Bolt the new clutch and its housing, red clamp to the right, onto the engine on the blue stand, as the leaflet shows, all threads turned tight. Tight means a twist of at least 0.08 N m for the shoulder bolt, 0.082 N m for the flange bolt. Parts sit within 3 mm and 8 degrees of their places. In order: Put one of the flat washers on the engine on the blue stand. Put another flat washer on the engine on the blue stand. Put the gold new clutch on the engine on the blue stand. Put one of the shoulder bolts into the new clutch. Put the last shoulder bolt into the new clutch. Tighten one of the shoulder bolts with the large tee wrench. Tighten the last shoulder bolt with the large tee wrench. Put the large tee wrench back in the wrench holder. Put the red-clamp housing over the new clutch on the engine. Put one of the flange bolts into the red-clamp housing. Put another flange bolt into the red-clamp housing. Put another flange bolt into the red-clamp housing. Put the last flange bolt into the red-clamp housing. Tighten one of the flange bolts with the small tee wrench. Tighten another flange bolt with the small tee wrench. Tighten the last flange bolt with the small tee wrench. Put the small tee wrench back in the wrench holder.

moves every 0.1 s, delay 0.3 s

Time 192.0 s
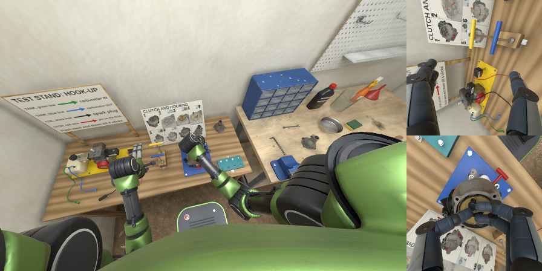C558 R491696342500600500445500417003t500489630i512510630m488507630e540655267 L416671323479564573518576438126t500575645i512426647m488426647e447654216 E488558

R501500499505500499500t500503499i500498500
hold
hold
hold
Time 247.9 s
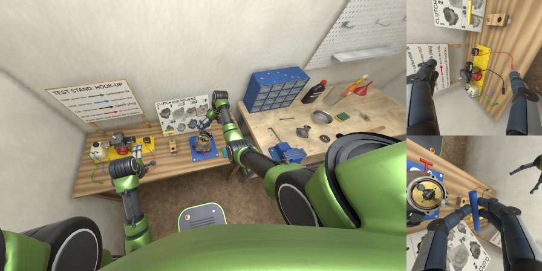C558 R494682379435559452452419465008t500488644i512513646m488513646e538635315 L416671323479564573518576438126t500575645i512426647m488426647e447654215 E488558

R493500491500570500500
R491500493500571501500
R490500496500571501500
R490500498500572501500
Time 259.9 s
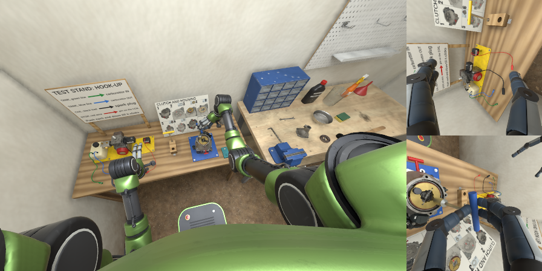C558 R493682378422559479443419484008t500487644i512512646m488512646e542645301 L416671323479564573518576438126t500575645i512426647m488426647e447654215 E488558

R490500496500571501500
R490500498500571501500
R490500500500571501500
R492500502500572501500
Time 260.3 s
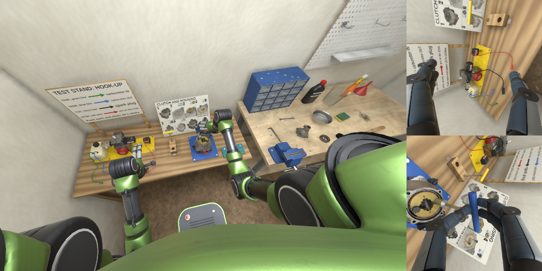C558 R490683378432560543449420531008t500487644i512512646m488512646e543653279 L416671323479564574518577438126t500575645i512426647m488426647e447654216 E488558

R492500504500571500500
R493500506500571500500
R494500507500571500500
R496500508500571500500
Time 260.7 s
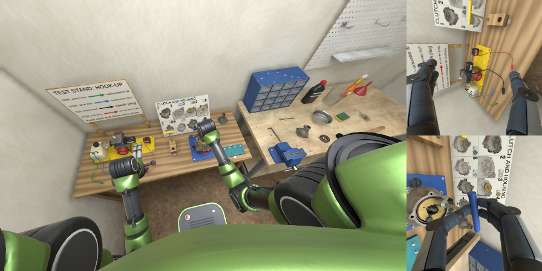C558 R489683380477559577483420557008t500487644i512512646m488512646e541654273 L416671323479564573518576438126t500575645i512426647m488426647e447654217 E488558

R498500507500567500500t500518491i500485493m500483492
R499499505500551500500t500506498i500495498m500494498
R501499502500533500500t500499500i500501500m500501500
Rt500498500i500502500m500502500
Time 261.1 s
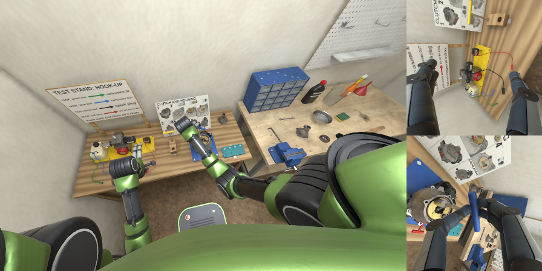C558 R488683382542559569530419551008t500487643i512512646m488512646e527649285 L416671323479564573518576438126t500575645i512426647m488426647e447654216 E488558

R502498499501506501500t500497500i500503500m500502500
R502498499t500497500m500502500
R501498499
R498496498i500502500m500503500
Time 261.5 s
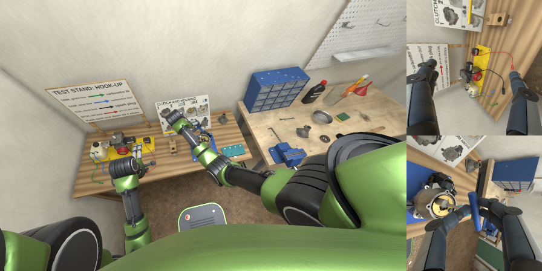C558 R489683382565559548547419536013t500485644i512514646m488515647e517641296 L416671323479564573518576438126t500575645i512426647m488426647e447654215 E488558

R495491496500499500500i500502500
R494483493500493500500t500498501i500502500
R496477491500485500500i500502500
R500478489500471500500t500498501
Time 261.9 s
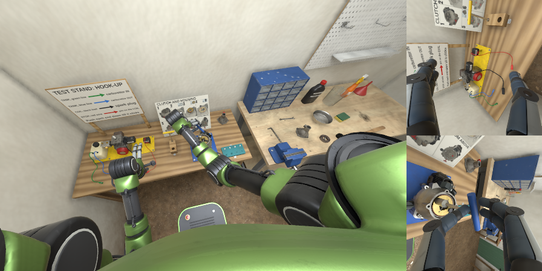C558 R488682382565559548547419535017t500483644i512516646m488517647e517641296 L416671323479564574518576438126t500575645i512426647m488426647e447654216 E488558

R504483488500457500500
R508490487500444500500t500499501
R512495488500436500500
R514498489500432500500
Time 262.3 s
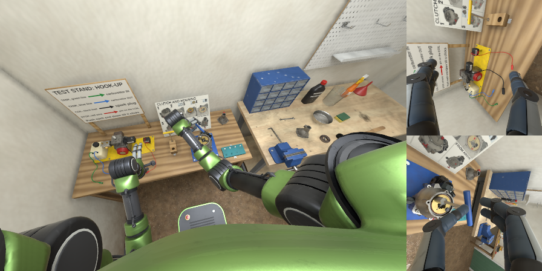C558 R487675380553559561539419545021t500481645i512518646m488519647e520644292 L416671323479564573518576438126t500575645i512426647m488426647e448654215 E488558

R515499492501430500500
R515500494501429500500
R515499497501429500500
R515499500501429500500
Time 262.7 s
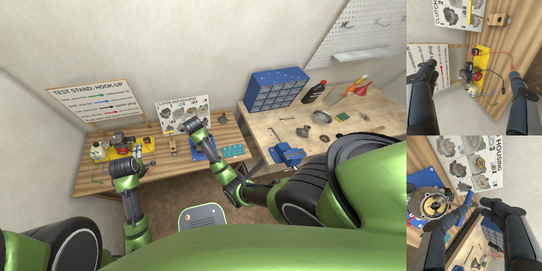C558 R489674377498560580499420560022t500480646i512519646m488519647e535653278 L416671323479564574518577438126t500575645i512426647m488426647e447654216 E488558

R514499503501429500500
R513499506501429500500
R512499508501429500500
R511498511501429500500
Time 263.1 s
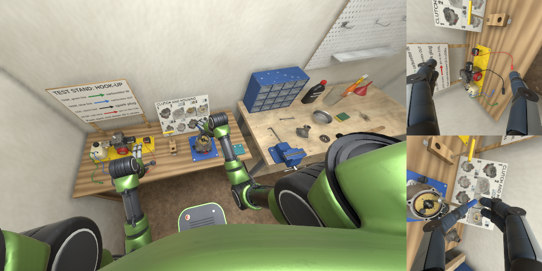C558 R492674377439559553456419539022t500480646i512519646m488519647e543654275 L416671323479564574518576438126t500575645i512426647m488426647e447654216 E488558

R508498512500431500500
R505498510500441500500
R503498507500454500500
R502498503501472500500
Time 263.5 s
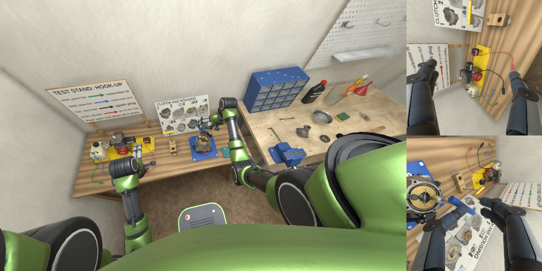C558 R495674378420559491442419493022t500480646i512519646m488519647e543648295 L416671323479564573518576438126t500575645i512426647m488426647e447654216 E488558

R501498500
hold
hold
hold
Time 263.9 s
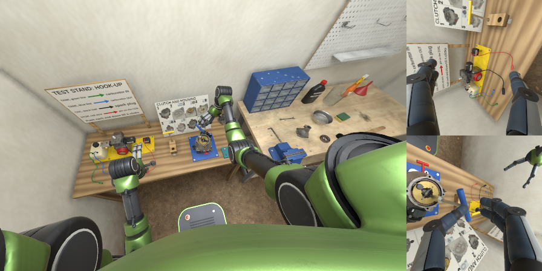C558 R497674380434558453453419466022t500480646i512519646m488519647e540636314 L416671323479564573518576438126t500575645i512426647m488426647e447654215 E488558

hold
R499507500500498500500
R498514500500495500500
R497519498500493499500
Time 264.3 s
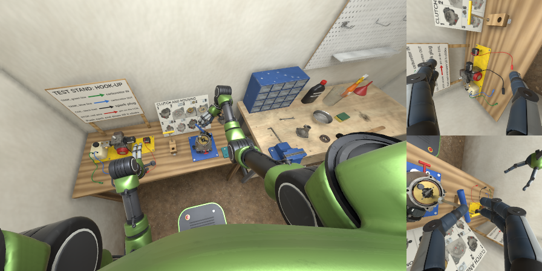C558 R497674380435559452453419465022t500480646i512519646m488519647e539635316 L416671323479564574518577438126t500575645i512426647m488426647e447654216 E488558

R496520496500493499500t500505500i500497501m500495500
R495516495t500506500i500496501
R495512494t500506500i500496500m500494500
Rt500506500i500494500m500494500
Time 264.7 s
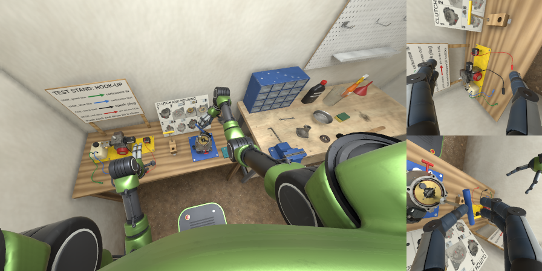C558 R496678380438559448455419462021t500480646i512519646m488519647e539634317 L416671323479564573518576438126t500575645i512426647m488426647e447654215 E488558

Rt500506500i500494500m500494500
Rt500502499i500499499m500497499
R500501498500503500500t500511495i500491496m500489495
R499501497500514500500t500520489i500483492m500481491
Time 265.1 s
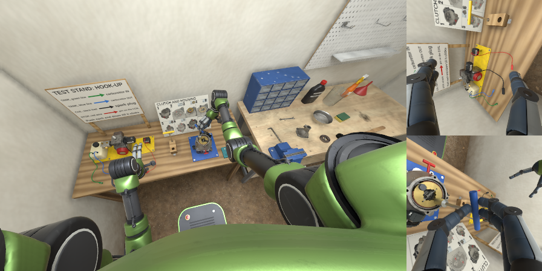C558 R495682379440559446456419461010t500487646i512514648m488514648e538634317 L416671323479564574518577438126t500575645i512426647m488426647e447654215 E488558

R499501495500529500500t500527484i500478489m500476488
R497501492500547500500t500525485
R496501489500560500500i500478490m500476488
R494501489500567500500
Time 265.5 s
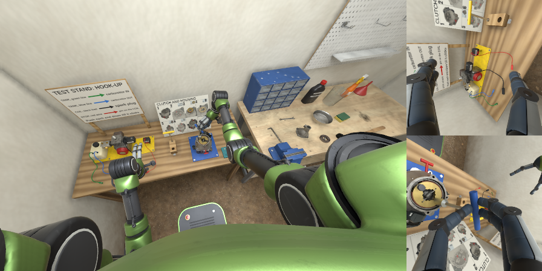C558 R494682378433559455451419467007t500489645i512514646m488514647e539637312 L416671323479564573518576438126t500575645i512426647m488426647e447654215 E488558

R493501491500570500500m500475488
R491501494500571500500
R490501496500572500500
R490501498500572501500
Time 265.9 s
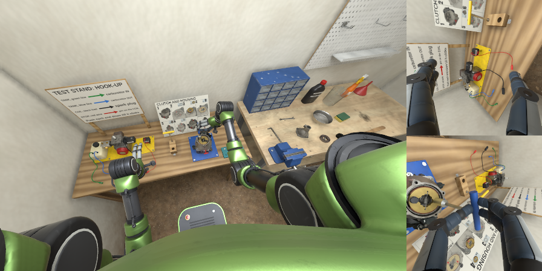C558 R492683377420559503441420502007t500490644i512513646m488514647e542648296 L416671323479564574518577438126t500575645i512426647m488426647e447654216 E488558

R491501500500571501500
R492501502500571501500
R493501504500571500500
R494501505500572500500
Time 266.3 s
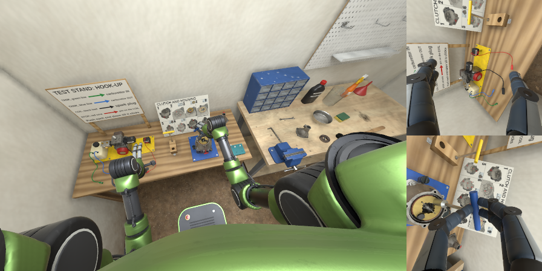C558 R489683379448559562461420545007t500490644i512513646m488514647e543654276 L416671323479564573518576438126t500575645i512426647m488426647e447654216 E488558

R495501506500572500500
R496500507500571500500
R498500507500568500500t500518491i500483493m500481492
R499500505500552500500t500506497i500494498m500493498
